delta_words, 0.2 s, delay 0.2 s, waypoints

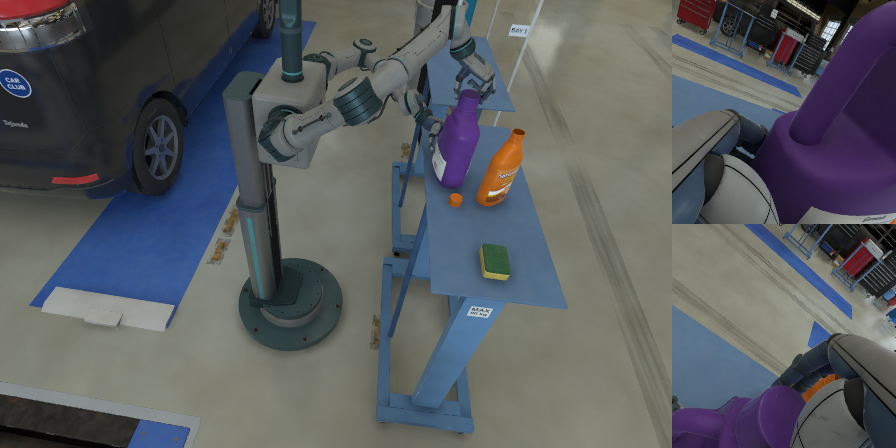R 412 566 1048, 0 100 0, 98 0 -20, 49, tips 14 11 123, 25 74 123, 7 76 124, -8 29 64, -17 31 57. L 404 784 1095, 3 40 -91, -100 0 -3, 79, tips 15 -4 123, 21 -99 121, 4 -97 123, -12 -95 120, -28 -103 97. Camera 1845, 3 73 69, 100 -4 0

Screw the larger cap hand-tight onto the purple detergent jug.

R left 1 away 1 cw 25 close 14t503523495i498485497m499483495r500500499l501500501 L right 0 tipaway 0 close 14t500457490i499520503m500517500r500507501
